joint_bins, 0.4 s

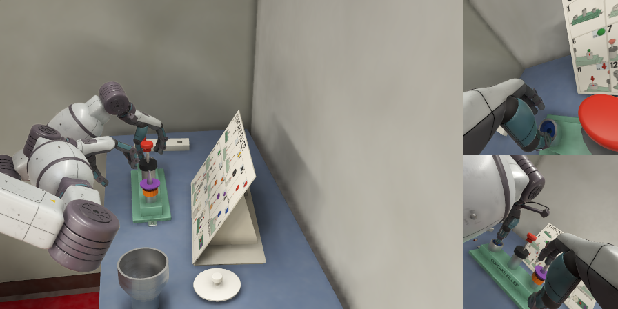R joints 74 18 -94 123 -4 -96 88, 550 166 155, 45 8 -89, 88 16 46, 79, tips 21 8 153, 33 108 155, 9 108 155. L joints 31 16 4 110 0 -94 25, 683 377 104, 0 0 -100, -88 -48 0, 54, tips 21 -20 154, 34 -95 155, 9 -95 154. Torso joints 540. Base. Camera 442 -1226 914, 29 84 -45, 95 -31 3

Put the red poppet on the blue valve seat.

128 128 128 128 128 128 128 171 128 128 128 128 128 128 128 128 128 130 128 128 121 126 133 130 115 128 128 128 128 128 128 128 128 128 128 128 128 128
